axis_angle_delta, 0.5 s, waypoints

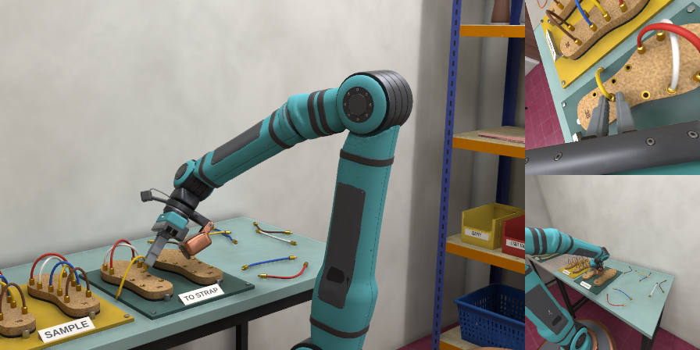R 437 223 74, -8 64 -77, 92 -25 -30, 11. Camera -980 1003 627, 77 -61 -21, -62 -79 1

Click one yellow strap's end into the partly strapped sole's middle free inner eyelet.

position: 0.6 -1.2 -0.3; rotation: 0.97 -0.15 -0.18 1.2; gripper: 0.0
